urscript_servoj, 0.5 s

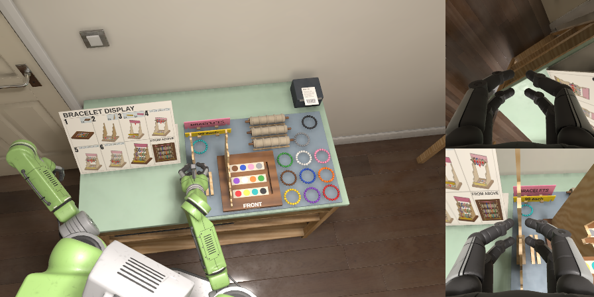R joints -38 -37 83 72 13 -82 126, 516 90 180, 69 32 -65, 42 -91 0, 17, tips 19 -17 147, 18 17 146, -18 17 147, -18 -17 146. L joints 59 -1 76 40 115 154 -132, 321 594 125, 0 0 -100, 99 -15 0, 18, tips 18 17 146, 18 -17 147, -18 -17 147, -18 17 147. Torso joints 671. Base. Camera 69 -162 1474, 40 13 -91, 32 -95 1
servoj([-0.6647, -0.6438, 1.4485, 1.2538, 0.2250, -1.4273, 2.1970]) # right
rq_move(220) # right
set_thumb([0.019, -0.017, 0.147]) # right
set_index([0.018, 0.017, 0.146]) # right
set_middle([-0.018, 0.017, 0.147]) # right
set_ring([-0.018, -0.017, 0.146]) # right
servoj([1.0257, -0.0099, 1.3237, 0.6931, 2.0119, 2.6791, -2.3113]) # left
rq_move(219) # left
set_thumb([0.018, 0.017, 0.146]) # left
set_index([0.018, -0.017, 0.147]) # left
set_middle([-0.018, -0.017, 0.147]) # left
set_ring([-0.018, 0.017, 0.147]) # left
set_torso([0.671])
set_base([0.000, 0.000, 0.0000])

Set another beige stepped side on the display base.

servoj([-0.6520, -0.5659, 1.3978, 1.1811, 0.2090, -1.3646, 2.1708]) # right
rq_move(252) # right
set_thumb([0.019, -0.007, 0.147]) # right
set_index([0.018, 0.008, 0.147]) # right
set_middle([-0.018, 0.006, 0.146]) # right
set_ring([-0.018, -0.010, 0.146]) # right
servoj([1.0263, -0.0112, 1.3255, 0.6928, 2.0114, 2.6800, -2.3125]) # left
rq_move(218) # left
set_base([0.000, 0.000, 0.0001])
